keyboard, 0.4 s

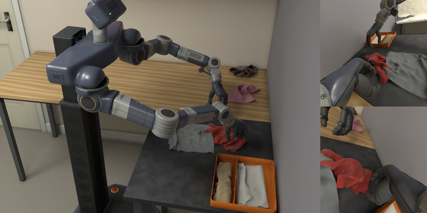R 331 1049 1371, 2 100 2, 81 -3 59, 33, tips 15 23 124, 21 71 126, 4 71 125, -12 72 122, -28 73 109. L 264 1037 1614, -31 90 -30, -55 9 83, 32, tips 15 -24 124, 21 -70 125, 4 -70 126, -13 -70 122, -27 -72 109. Base. Camera 1129, -1 54 84, 100 1 0

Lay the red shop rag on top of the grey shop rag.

R> d13 f27 w10 k1 q10
